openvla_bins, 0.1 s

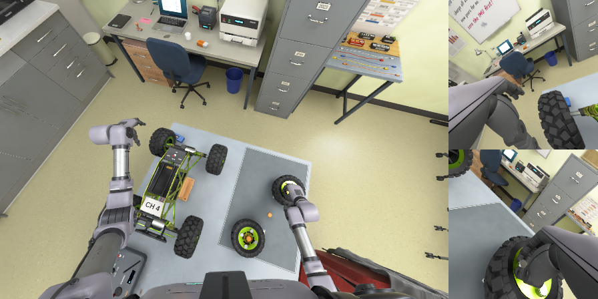R 361 254 883, -2 37 93, 7 -93 37, 10, tips 15 34 124, 21 58 126, 5 59 124, -12 42 56, -28 40 51. L -439 -83 783, 0 36 93, 4 93 -36, 96, tips 15 12 123, 26 -105 124, 5 -106 125, -16 -106 122, -40 -102 103. Base. Camera 1773, 0 -36 -93

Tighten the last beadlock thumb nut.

128 127 128 128 139 158 0 128 128 128 128 128 128 128 128 128 128 128 128 128 128 128 128 128 128 128 128 128 255 128 128 128 128 128 128 128 128 128 128 128 128 128 128 128 128 128 128
